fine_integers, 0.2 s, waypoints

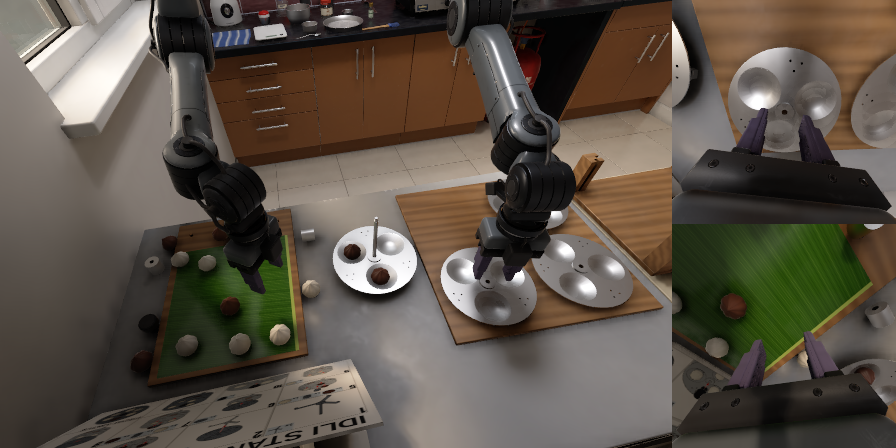R 380 -236 73, 0 1 -100, -82 58 1, 54. L 470 186 64, 0 0 -100, 29 96 0, 45. Base. Camera 755 -148 587, -67 10 -74, 20 98 -5
37991,-23590,7304,14418,-27907,-94,5432,47022,18567,6370,4555,31071,-35,4501,0,0,0

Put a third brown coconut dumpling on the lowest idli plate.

39362,-28824,6804,13823,-28249,30,5432,46998,18555,6360,4555,31076,-29,4502,14,-4,2
